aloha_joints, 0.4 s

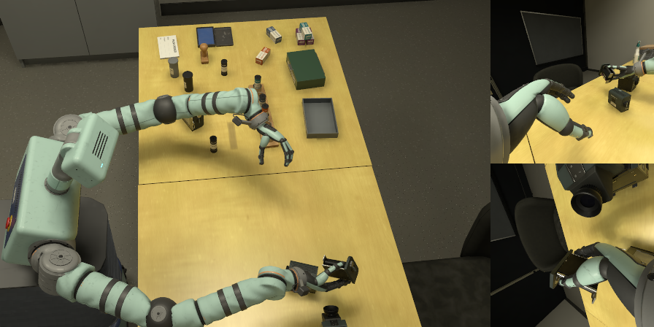R joints 102 57 -52 50 -115 34 -26, 919 -306 912, 87 40 27, 38 -22 -90, 58, tips 14 26 107, 19 97 101, 2 95 105. L joints 111 41 -35 53 111 -72 40, 786 38 944, -7 -67 -74, -92 32 -20, 62, tips 13 -2 105, 17 -76 106, 3 -76 105. Torso joints 30. Camera 565 -933 2258, 8 59 -80, 99 -11 2
[1.934, 0.716, -0.618, 0.918, 1.943, -1.264, 0.693, 0.77, 0.013, -0.002, 0.105, 0.017, -0.076, 0.106, 0.003, -0.076, 0.105, 1.784, 1.002, -0.911, 0.867, -2.000, 0.586, -0.456, 0.71, 0.014, 0.026, 0.107, 0.019, 0.097, 0.101, 0.002, 0.095, 0.105, 0.030]

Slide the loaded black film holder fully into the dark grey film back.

[1.934, 0.717, -0.618, 0.918, 1.943, -1.263, 0.693, 0.77, 0.013, -0.002, 0.105, 0.017, -0.077, 0.106, 0.003, -0.076, 0.105, 1.748, 0.972, -0.903, 0.826, -1.942, 0.561, -0.536, 0.53, 0.015, 0.043, 0.102, 0.018, 0.092, 0.103, 0.002, 0.082, 0.107, 0.031]
